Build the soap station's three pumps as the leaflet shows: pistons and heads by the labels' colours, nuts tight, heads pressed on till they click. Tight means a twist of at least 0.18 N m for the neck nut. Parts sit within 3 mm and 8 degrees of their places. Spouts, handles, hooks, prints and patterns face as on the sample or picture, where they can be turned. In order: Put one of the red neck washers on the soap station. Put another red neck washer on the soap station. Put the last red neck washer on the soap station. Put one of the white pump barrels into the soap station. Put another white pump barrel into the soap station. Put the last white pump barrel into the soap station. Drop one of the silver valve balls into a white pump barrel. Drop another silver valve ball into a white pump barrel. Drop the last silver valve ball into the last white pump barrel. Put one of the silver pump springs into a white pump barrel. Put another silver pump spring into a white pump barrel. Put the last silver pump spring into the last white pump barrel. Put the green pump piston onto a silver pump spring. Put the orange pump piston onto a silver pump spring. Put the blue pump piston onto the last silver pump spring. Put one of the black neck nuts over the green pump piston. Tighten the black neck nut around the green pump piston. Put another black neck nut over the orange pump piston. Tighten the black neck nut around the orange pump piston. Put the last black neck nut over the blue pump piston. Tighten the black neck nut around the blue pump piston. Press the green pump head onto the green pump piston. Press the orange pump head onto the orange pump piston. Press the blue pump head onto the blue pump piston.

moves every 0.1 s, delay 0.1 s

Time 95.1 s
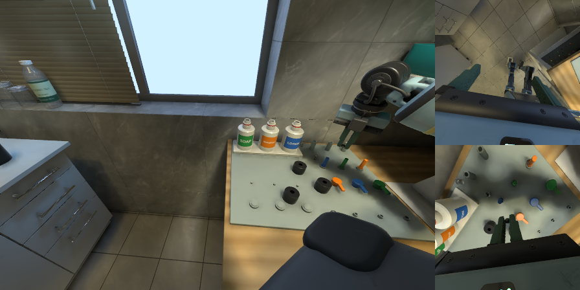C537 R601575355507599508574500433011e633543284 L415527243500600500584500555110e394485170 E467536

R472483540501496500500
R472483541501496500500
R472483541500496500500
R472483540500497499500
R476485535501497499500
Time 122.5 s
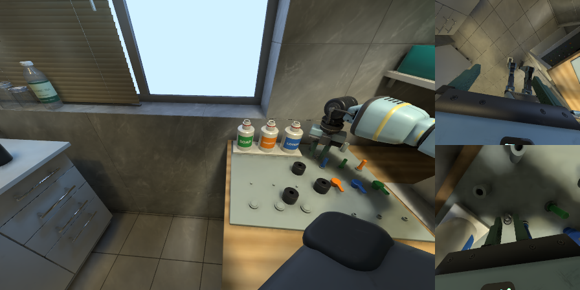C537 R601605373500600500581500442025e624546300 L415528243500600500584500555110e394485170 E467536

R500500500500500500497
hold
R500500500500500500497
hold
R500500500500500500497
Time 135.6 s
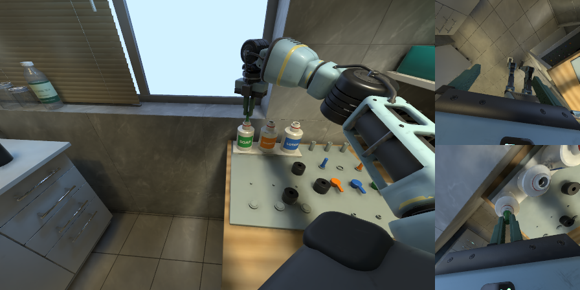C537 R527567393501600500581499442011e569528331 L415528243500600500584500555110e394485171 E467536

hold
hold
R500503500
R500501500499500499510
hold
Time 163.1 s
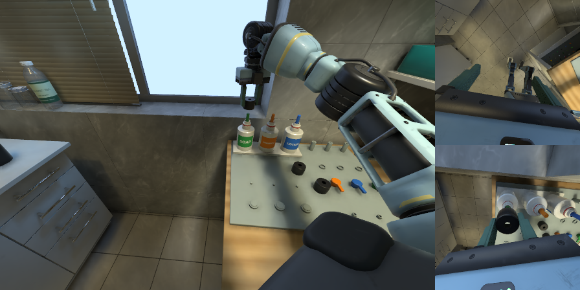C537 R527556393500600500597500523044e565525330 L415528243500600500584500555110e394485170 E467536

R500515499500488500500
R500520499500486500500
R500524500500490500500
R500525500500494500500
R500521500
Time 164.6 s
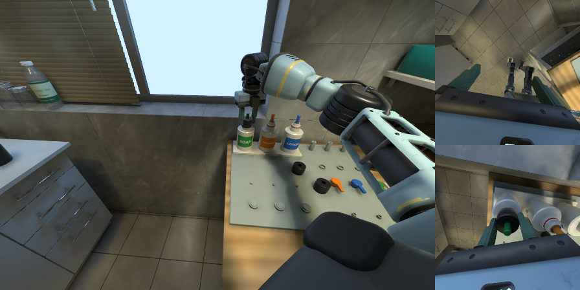C537 R527575393500600500595500530044e572535331 L415528243500600500584500555110e394485171 E467536

R500502500499558500500
R500502500500558500500
R500502500500558501500
R500502500499558500500e501498500
R500502500500558500500
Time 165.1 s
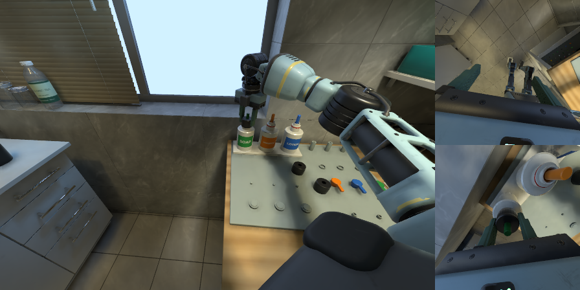C537 R527576393500600500564500423044e572536331 L415528243500600500584500555110e394485171 E467536

R500502500500558500500
R500502500499558500500
R500502500500558500500
R500502500500554500500
R500502499499534500500
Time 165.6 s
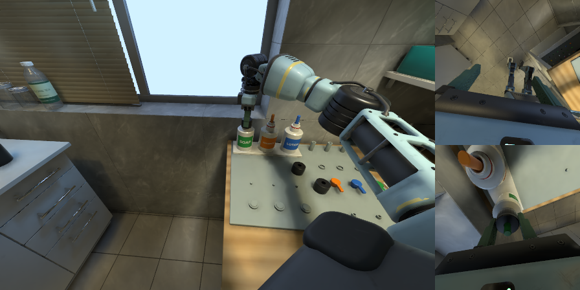C537 R527576393500600500463500407044e571536331 L415528243500600500584500555110e394485171 E467536

R500502499500512500510
R500502499500502500508
R501500500
hold
R500499500500497500500
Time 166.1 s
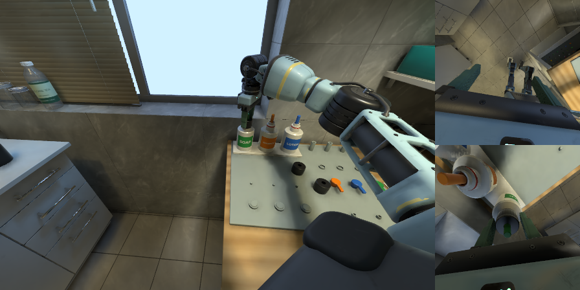C537 R527577393500600500445500416052e572536331 L415528243500600500584500555110e394485171 E467536

R499500500500479500500
R500500500500459500500
R500500500500450500500
R500500500500449500500
R500500500500449500500e500497500
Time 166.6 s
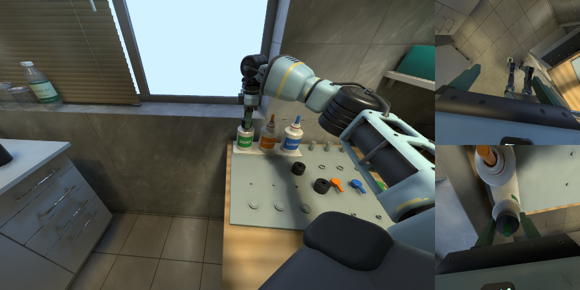C537 R527576393500600500493500400052e572536331 L415528243500600500584500555110e394485170 E467536

R500500500500449500500
R500499500500449500500
R500500500500449500500
R500500500500449500500
R500500500500448500500
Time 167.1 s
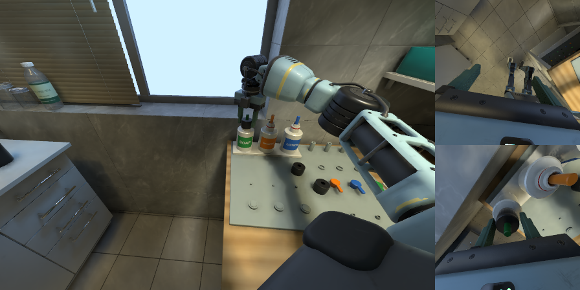C537 R527577393500600500583500445052e572536331 L415529244500600500584500555110e393485171 E467536

R500500500500449500500
R500500500500449500500
R500500500500449500500
R500500500500452500496
R500500500500470500500
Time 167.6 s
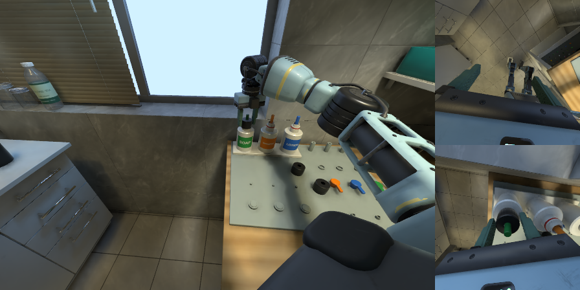C537 R527577393500600500593500537051e571537332 L415529244500600500584500555110e393485171 E467536

R500500500500489500496
hold
R500500500500501500496
hold
R500500500500500500500
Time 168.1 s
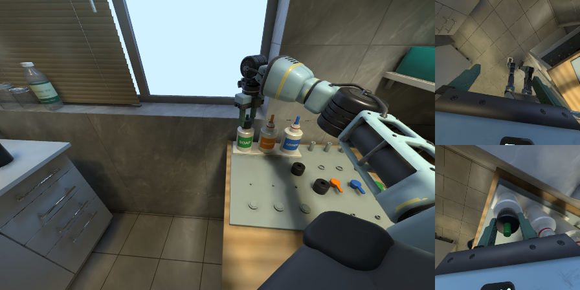C537 R527577393500600500585500553044e571537332 L415529244500600500584500555110e393485171 E467536

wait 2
R500500500500522500506
R500500500500543500500e501497500
R500500500500550500500
R500500500500551500500
R500500500500551500500
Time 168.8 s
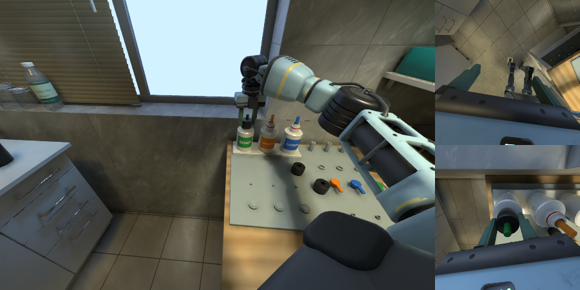C537 R527577393500600500600500505043e572536331 L415529244500600500584500555110e393485171 E467536

R500500500500551500500
R500500500500551500500
R500500500499551500500
R500500500499552500500
R500500500500552500500
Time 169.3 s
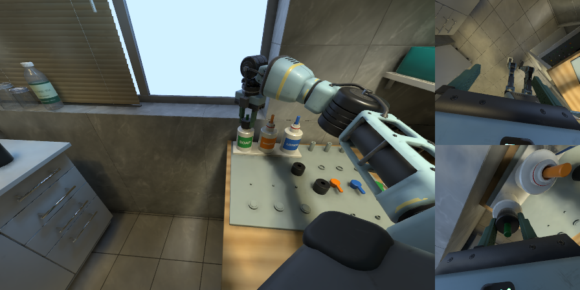C537 R527577393500600500561500421043e572537331 L415529244500600500584500555110e393485171 E467536

R500500500499551500500e500497500
R500500500499551500500
R500500500499551500500
R500500499499548500500
R500500499499530500500
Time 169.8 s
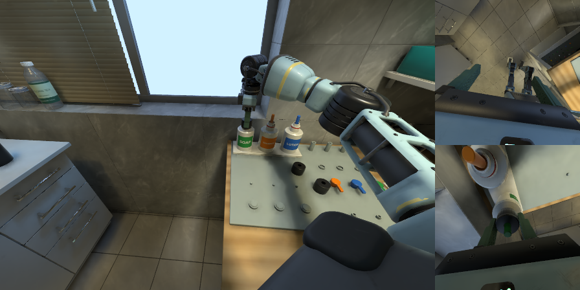C537 R527577393500600500469500405043e572536331 L415528243500600500584500555110e394485171 E467536

R500500499499511500510
R500500499499502500509
hold
R500500500
R500500500500496500500
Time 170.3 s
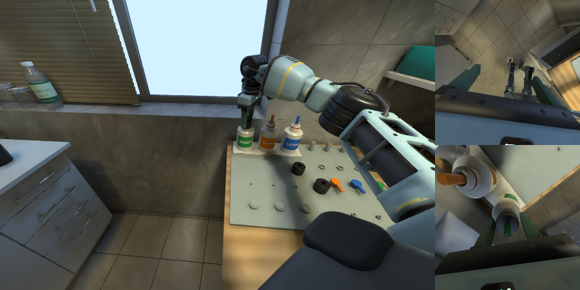C537 R527577393500600500445500417052e572536331 L415528243500600500584500555110e394485171 E467536

R500500500500478500500
R500500500500459500500
R500500500500451500500
R500500500500449500500
R500500500500449500500
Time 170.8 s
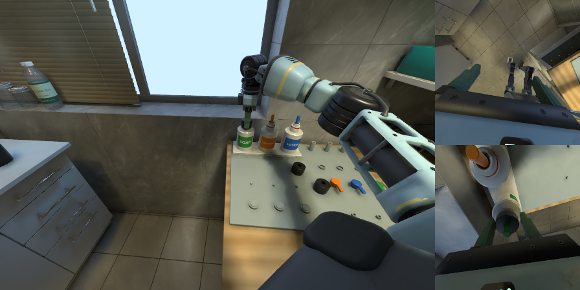C537 R527577393500600500492500400052e571536331 L415528243500600500584500555110e394485171 E467536

R500500500500449500500
R500500500500449501500
R500500500500449501500e502497500
R501500500501449500500
R500499500501449500500
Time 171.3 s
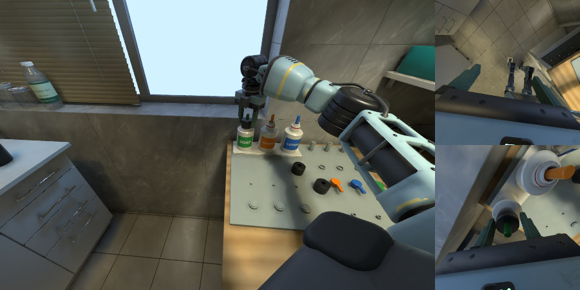C537 R527577393499600500578500437052e572536331 L415528243500600500584500555110e394485171 E467536

R500500500500449500500
R500501500500449500500
R500501500500449500500
R500500500500452500496
R499500500500470500500
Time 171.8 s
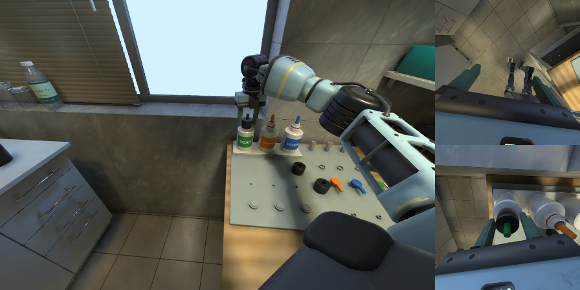C537 R527577393499600500596501528052e572536331 L415528243500600500584500555110e394485170 E467536

R500500500500490500496
R500500500500499500496
hold
R500500500500500500496
hold
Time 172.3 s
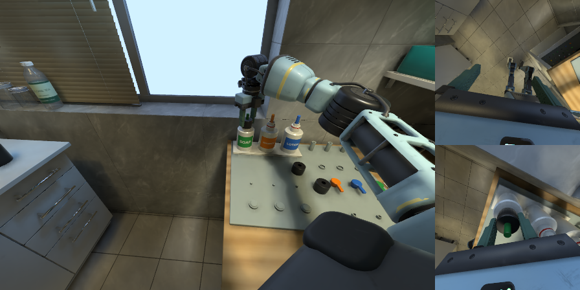C537 R527577393499600500585501552044e572536331 L415528243500600500584500555110e394485171 E467536

R500500500500500500496
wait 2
R500500500500521500500
R500500500500543500500
R500500500500551500500
R500500500500551500500e499497500 Le500500501
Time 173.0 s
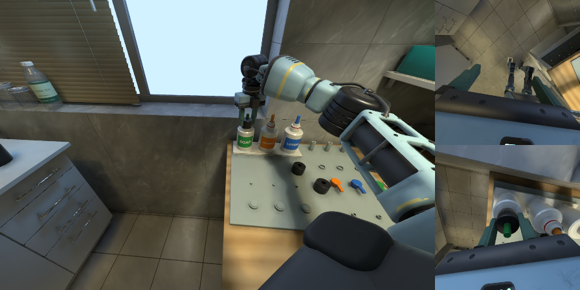C537 R527577393499600500597501523043e572536331 L415528243500600500584500555110e394485171 E467536

R500500500500551500500
R500500500499551500500
R500500500499551500500
R500500500500551500500
R500500500500551500500
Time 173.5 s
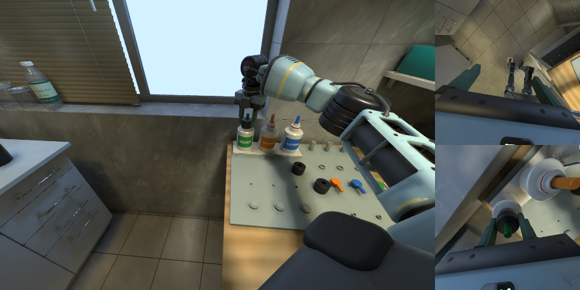C537 R527577393499600500575501433043e572536331 L415528243500600500584500555110e394485171 E467536

R500500500499551500500
R500500500499551500500
R500500500499551500500e500497500
R500500500499551500500
R500500499499548500500
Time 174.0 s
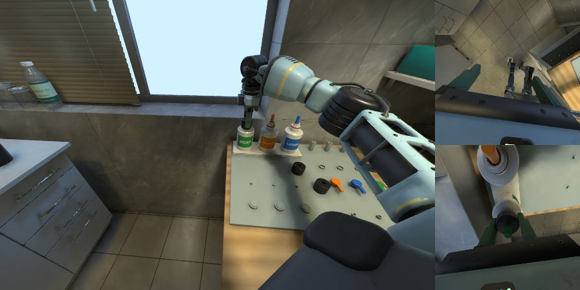C537 R527577393500600501488500401043e572536331 L415528243500600500584500555110e394485171 E467536

R500500499499530500500
R500500499499510500510
R500500499499502500509
hold
R500500500
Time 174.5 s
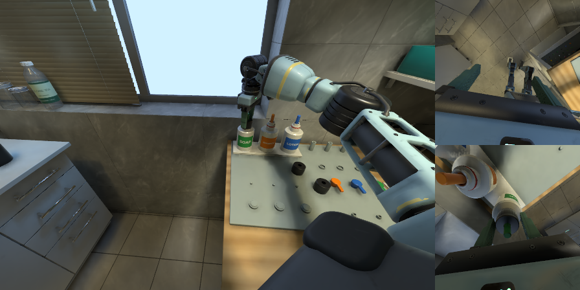C537 R527577393500600500445500417052e572536331 L415528243500600500584500555110e394485171 E467536

R500500500500496500500
R500500500500478500500
R500500500500459500500
R500500500500450501500
R500500500500449501500
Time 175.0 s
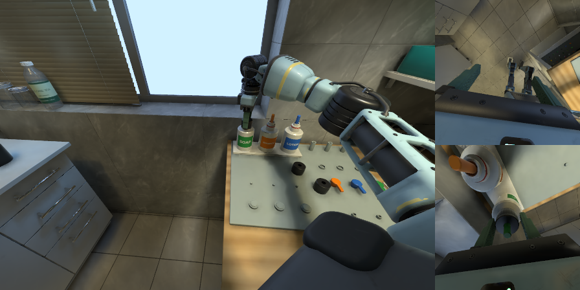C537 R527577393500600500474500404052e571536331 L415528243500600500584500555110e394485171 E467536

R500500500500449500500
R500500500501449500500
R500500500501449500500
R501500500500449500500
R500500500500449500500e499497501
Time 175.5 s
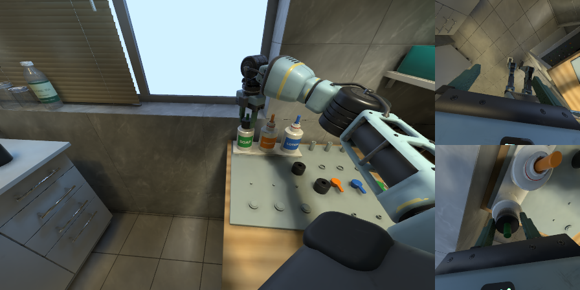C537 R527577393499600500564501423052e572537331 L415528243500600500584500555110e394485171 E467536

R500500500500449500500
R500499500500449500500
R500500500500449500500
R500500500500449500500
R500500500500452500496
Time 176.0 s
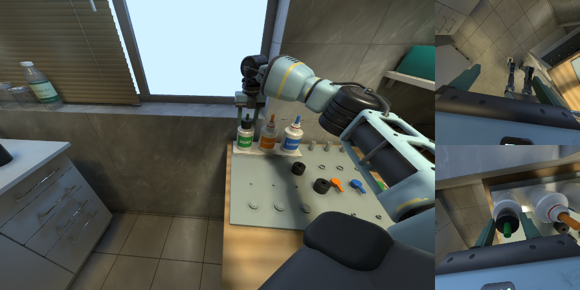C537 R527577393500600500600500509052e572536331 L415528243500600500584500555110e393485171 E467536

R500500500500470500500
R500500500500490500496
hold
R500500500500500500496
hold
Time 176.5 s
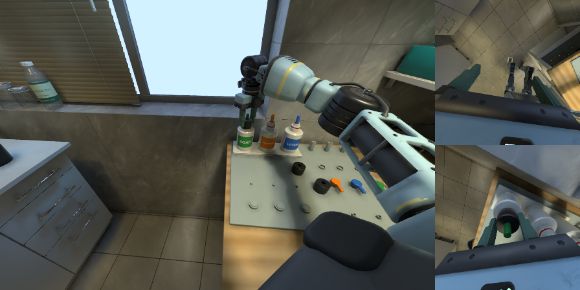C537 R527577393500600500585501553044e572536331 L415528243500600500584500555110e393485171 E467536

hold
R500500500500500500496
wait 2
R500500500500522500500
R500500500500543500500
R500500500500551500500
R500500500500551500500e501497500
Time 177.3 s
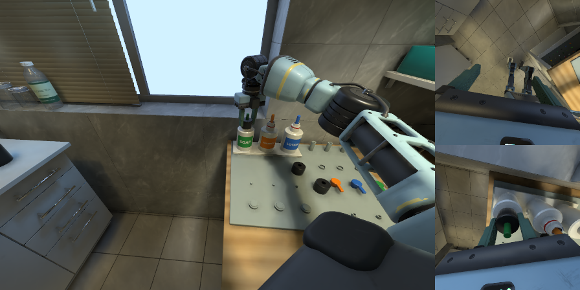C537 R527577393500600500597500523043e572537331 L415528243500600500584500555110e393485171 E467536

R500500500500551500500
R500500500500551500500
R500500500500551500500
R500500500500551500500
R500500500499551500500
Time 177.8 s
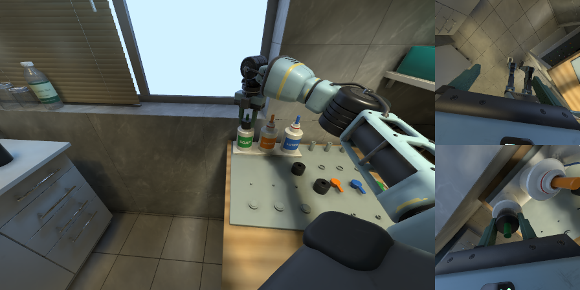C537 R527577393500600500575501433043e572536331 L415528243500600500584500555110e393485171 E467536

R500500500499551500500
R500500500500552500500
R500500500499551500500
R500500500499551500500e501496499
R500500499500548500500
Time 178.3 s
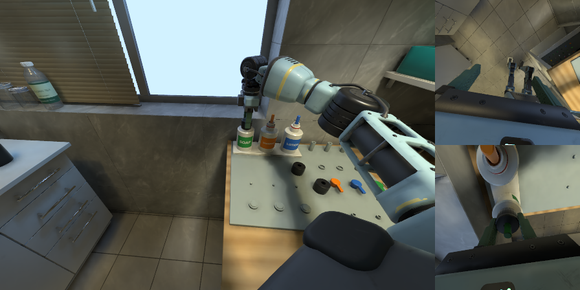C537 R527578393500600500488500401043e572537331 L415528243500600500584500555110e393485171 E467536

R500500499499530500500
R500500499499510500510
hold
hold
hold
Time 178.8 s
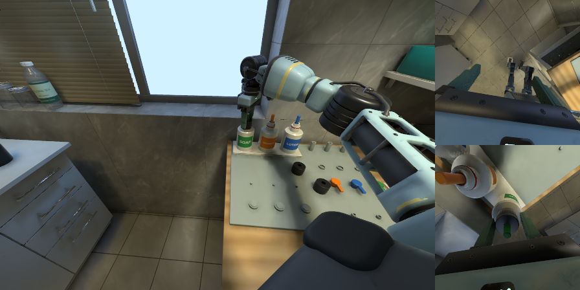C537 R527577393500600500445500416053e572536331 L415528243500600500584500555110e393485171 E467536

R500501501500497500500
R500500500500479500500
R500500500500459500500
R500500500500451500500
R500500500500449500500
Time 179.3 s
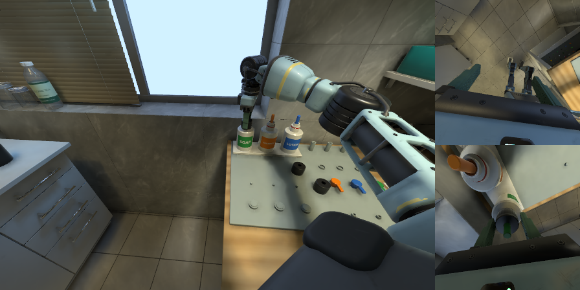C537 R527577393500600500474500404053e572536331 L415528243500600500584500555110e393485171 E467536

R500500500500449500500
R500500500500449500500
R500500500500449501500
R500500500500449501500
R500500500500449500500
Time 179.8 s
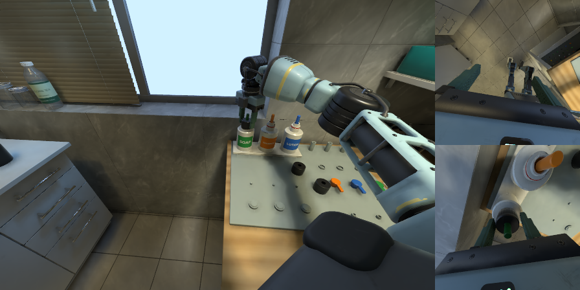C537 R527577393500600500557500417053e572536331 L415528243500600500584500555110e393485171 E467536

R500500500501449500500
R500500500501449500500
R501500500500449500500
R500500500500449500500e499496500 Le500500499
R499500500500452500496
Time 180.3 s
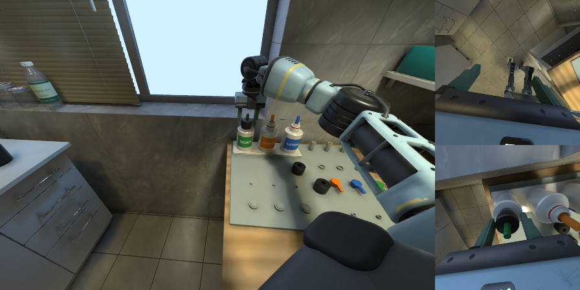C537 R527577393499600500600501509053e572537331 L415528243500600500584500555110e393485171 E467536

R500499500500470500500
R500500500500490500496
R500500500500499500496
R500500500500500500496
R500500500500500500496
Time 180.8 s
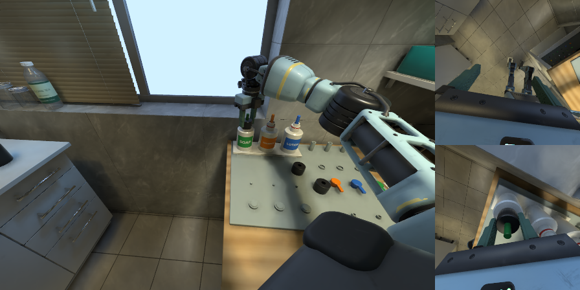C537 R527577393499600500585501552045e572536331 L415528243500600500584500555110e394485171 E467536

hold
R500500500500500500496
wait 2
R500500500500522500500
R500501500500543500500
R500501500500550500500
R500501500500551500500
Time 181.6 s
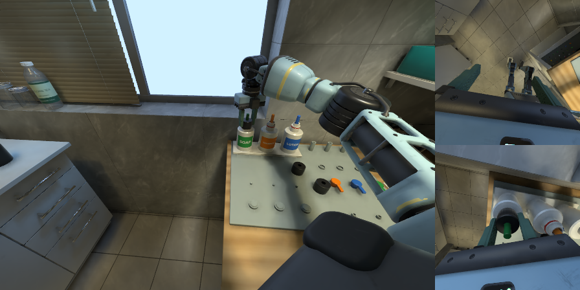C537 R527577393499600500597501523043e572536331 L415528243500600500584500555110e394485171 E467536

R500501500500551500500
R500501500499551500500
R500501500499551500500
R500501500500551500500
R500501500500551500500e501498500
